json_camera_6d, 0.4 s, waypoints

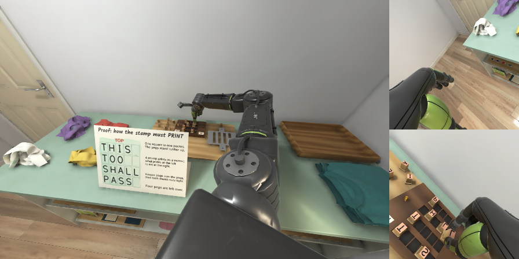R 0 -61 872, 0 77 64, -11 -64 76, 4, tips 15 33 124, 16 59 126, 7 45 63, -10 42 56, -22 41 51. L -570 231 105, 0 76 65, 87 32 -38, 96, tips 15 12 123, 21 -106 124, 4 -106 125, -13 -107 122, -28 -104 102. Base. Head -60 40. Camera 619, 0 -76 -65
{"right": {"position": [0.000, -0.061, 0.872], "rotation": [-0.994, 0.067, -0.085, -0.108, -0.637, 0.763], "gripper": 0.004, "thumb": [0.015, 0.033, 0.124], "index": [0.016, 0.059, 0.126], "middle": [0.007, 0.045, 0.063], "ring": [-0.010, 0.042, 0.056], "little": [-0.022, 0.041, 0.051]}, "left": {"position": [-0.570, 0.231, 0.105], "rotation": [0.496, -0.561, 0.662, 0.868, 0.320, -0.379], "gripper": 0.096, "thumb": [0.015, 0.012, 0.123], "index": [0.021, -0.106, 0.124], "middle": [0.004, -0.106, 0.125], "ring": [-0.013, -0.107, 0.122], "little": [-0.028, -0.104, 0.102]}, "base": [0.000, 0.000, 0.000], "head": [-1.052, 0.701]}

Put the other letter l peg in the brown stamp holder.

{"right": {"position": [0.014, -0.060, 0.901], "rotation": [-0.991, -0.085, 0.105, 0.135, -0.638, 0.758], "gripper": 0.000, "thumb": [0.016, 0.045, 0.121], "index": [0.017, 0.049, 0.122], "middle": [0.007, 0.044, 0.063], "ring": [-0.011, 0.043, 0.056], "little": [-0.021, 0.041, 0.051]}, "left": {"position": [-0.570, 0.231, 0.105], "rotation": [0.496, -0.562, 0.662, 0.868, 0.321, -0.379], "gripper": 0.096, "thumb": [0.015, 0.012, 0.123], "index": [0.021, -0.106, 0.124], "middle": [0.004, -0.106, 0.125], "ring": [-0.013, -0.107, 0.122], "little": [-0.028, -0.104, 0.102]}, "base": [0.000, 0.000, 0.000], "head": [-1.050, 0.700]}
